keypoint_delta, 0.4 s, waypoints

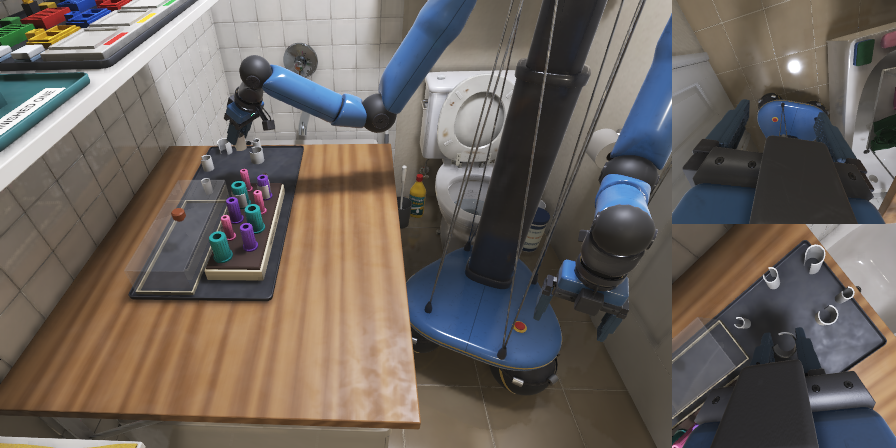R -297 535 1001, -42 87 26, 52 0 85, 33. L 401 629 432, 0 100 0, -89 0 46, 94. Camera 683, -3 66 75, 100 4 0

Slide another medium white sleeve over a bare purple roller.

R510488482504499447459499454 L500500500500500500500500500
